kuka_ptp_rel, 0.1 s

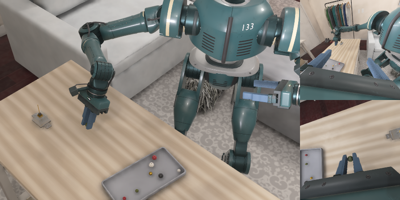R joints 37 71 -31 112 -124 90 62, 467 -425 130, 37 -22 -90, -53 -85 -1, 17. L joints 43 34 -12 111 -59 87 -57, 378 102 335, -20 -95 -24, -90 28 -33, 110. Torso joints 284. Base. Camera 1274 7 1119, -69 -18 -70, -25 97 0

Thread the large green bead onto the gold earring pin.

R: PTP_REL {A1 -2.00, A2 3.10, A3 0.88, A4 -1.18, A5 1.41, A6 -1.65, A7 1.66}
R: GRIP(14.9)
